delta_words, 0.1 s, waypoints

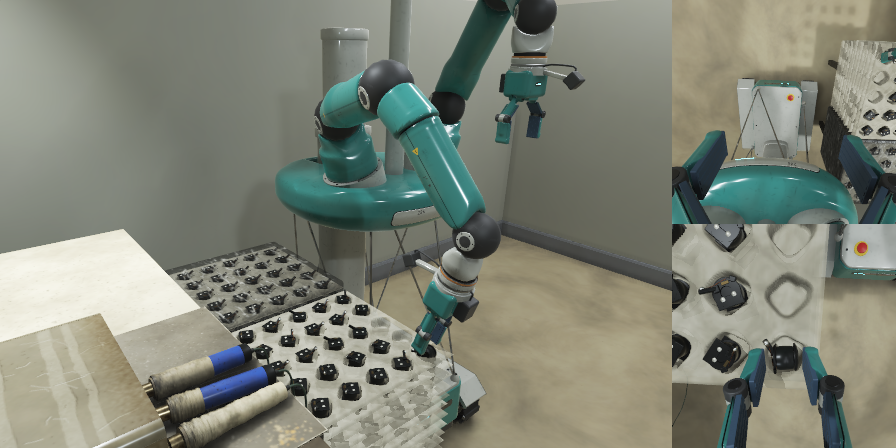R 167 484 721, -21 95 22, 73 1 68, 35. L 365 162 936, 0 100 0, -79 0 -61, 96. Camera 1145, 0 34 94, 100 0 0

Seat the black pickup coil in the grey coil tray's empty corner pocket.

R up 22 away 1 tipaway 0 open 22 L up 1 away 1 tipaway 0
